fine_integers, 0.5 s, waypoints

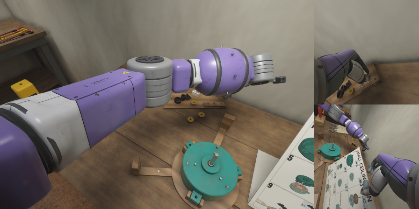R 463 -332 322, 0 0 -100, 61 79 0, 16, tips 17 25 106, 17 69 108, 6 44 74, -10 40 66. L 689 48 74, 4 2 -100, -84 -54 -5, 0, tips 15 -36 124, 16 -57 126, 7 -44 65, -10 -42 58. Base. Head 32 47. Camera 161 43 492, 58 36 -73, 53 -85 0
46266,-33179,32152,10116,29716,49,1578,1671,2532,10616,1728,6870,10795,632,4350,7405,-987,4047,6601,68877,4813,7415,-27235,14828,-390,0,1533,-3613,12418,1586,-5717,12566,672,-4424,6497,-991,-4193,5773,0,0,0,5636,8194

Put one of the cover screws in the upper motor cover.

46277,-33180,32165,10118,29714,47,1606,1664,2529,10608,1732,6861,10789,634,4309,7360,-985,4047,6611,63166,2485,15476,-27349,15052,-284,8,1604,-4291,12227,1698,-5052,12283,663,-4407,6512,-989,-4196,5764,4,-6,-1,5634,8194
